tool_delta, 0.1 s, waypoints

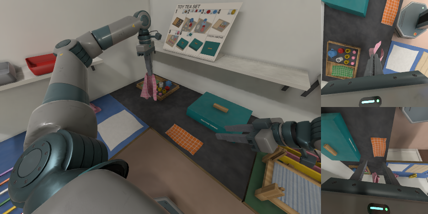R 268 384 263, -39 74 54, -81 0 -58, 57. L -65 296 642, 9 99 -4, -36 0 -93, 2. Base. Head 38 42. Camera 1377, 0 67 74, 100 0 0

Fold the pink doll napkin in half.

R449506559500489500500 L553520481497502522498 B500500500 E495501
